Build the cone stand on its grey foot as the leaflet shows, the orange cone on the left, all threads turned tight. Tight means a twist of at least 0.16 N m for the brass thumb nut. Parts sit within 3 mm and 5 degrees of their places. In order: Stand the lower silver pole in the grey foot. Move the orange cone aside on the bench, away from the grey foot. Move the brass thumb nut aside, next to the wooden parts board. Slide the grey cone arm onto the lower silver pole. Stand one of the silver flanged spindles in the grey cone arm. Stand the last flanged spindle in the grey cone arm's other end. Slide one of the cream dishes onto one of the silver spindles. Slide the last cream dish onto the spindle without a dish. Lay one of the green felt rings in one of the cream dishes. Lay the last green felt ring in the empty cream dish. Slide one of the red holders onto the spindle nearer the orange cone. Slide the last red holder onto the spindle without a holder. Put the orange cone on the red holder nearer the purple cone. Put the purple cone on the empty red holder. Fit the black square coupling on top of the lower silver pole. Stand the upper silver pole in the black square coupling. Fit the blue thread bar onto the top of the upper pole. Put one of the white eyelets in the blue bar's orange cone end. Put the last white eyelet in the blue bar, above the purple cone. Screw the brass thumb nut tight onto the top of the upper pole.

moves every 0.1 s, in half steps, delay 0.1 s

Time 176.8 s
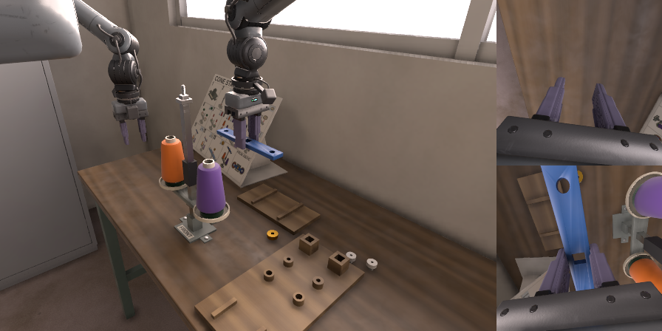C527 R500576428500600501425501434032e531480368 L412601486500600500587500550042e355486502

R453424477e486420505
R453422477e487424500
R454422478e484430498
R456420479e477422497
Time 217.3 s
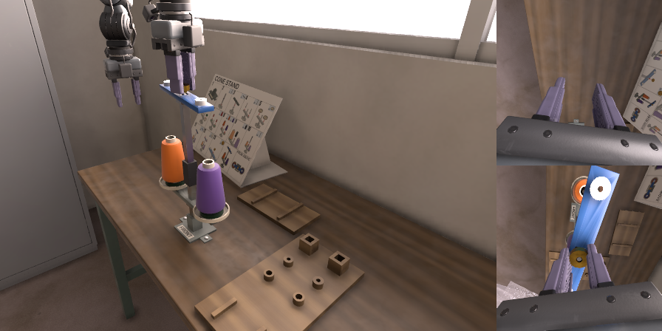C527 R468541413500600500561500579025e514422383 L412571486500600500587500550042e355455502

R500502500498616499500e512526497
R500500500498616499500
R501500498498616499500
R501500498500616500500
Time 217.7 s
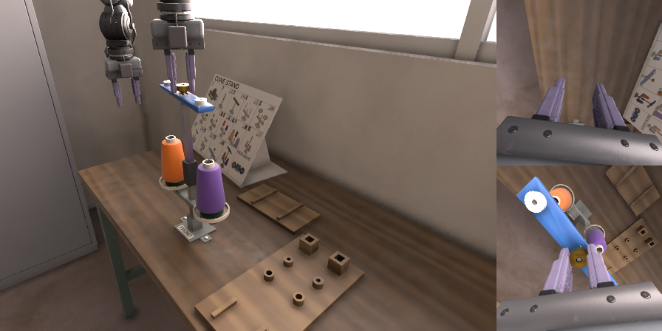C527 R468541413500600500600500502025e519428381 L412571486500600500587500550042e355455502

R500500500500616500500e508526496
R500500500498616499500
R500500500498616499500
R501500498498616499500
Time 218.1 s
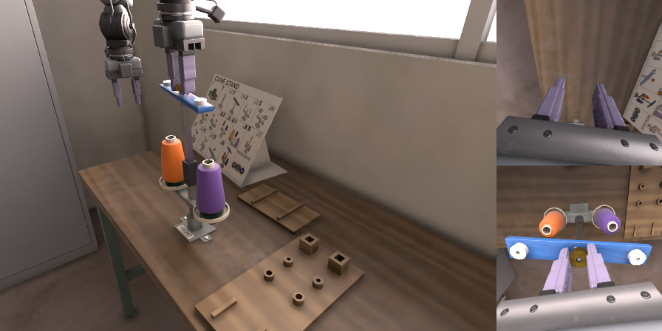C527 R468541413500600500565501424025e522434379 L412571486500600500587500550042e355455502

R500500500498616499500e508524496
R500500500498616499500
R500500500500616500500e506522495
R501500498500616500500e501508498
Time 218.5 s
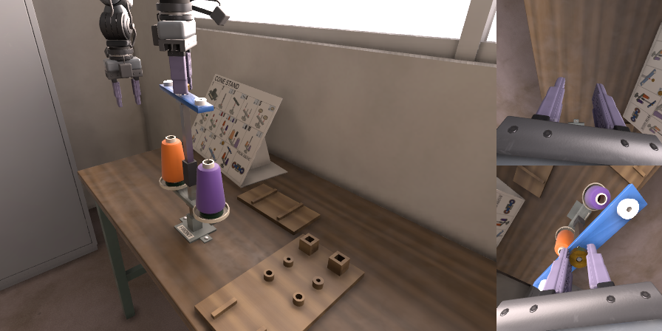C527 R468541413500600500481500402025e524441378 L412571486500600500587500549042e355455502

R501500498500618500500e499492502
R500500500500618500500
R500500500497616500500e501518498
R500500500500616500500e499496502
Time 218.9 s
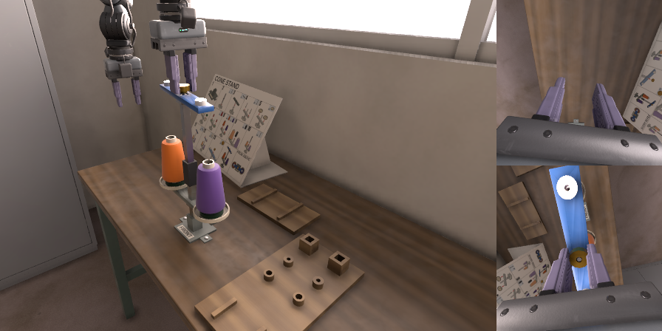C527 R468541413500600501411500454025e525442377 L412571486500600500587500550042e356455502

R500500500500608500500e499492502
R500500500500566500500
R500500500500522500500
hold
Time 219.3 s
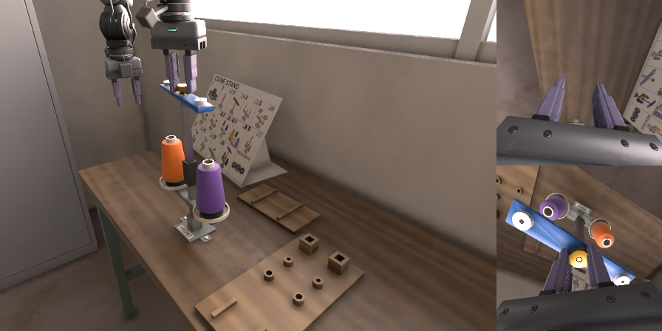C527 R468542413500600500403500524025e525443377 L412571486500600500587500550042e356455502

hold
R500500500498500499510
R500500500498500499509
R501500498500500500500
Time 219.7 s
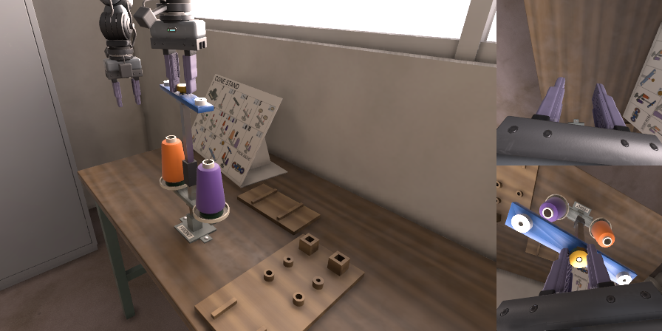C527 R468542413500600500403500526025e525443377 L412571486500600500587500550042e356455502

hold
hold
hold
R499500502500474500500
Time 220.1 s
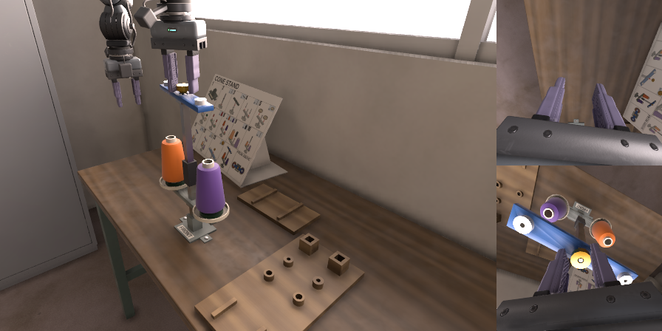C527 R468542413500600500403500526034e525443377 L412571486500600500587500550042e356455502

R500500500500426500500
R500500500500394500500e492474507
R500500500500384500500
R500500500500384500500e488470509
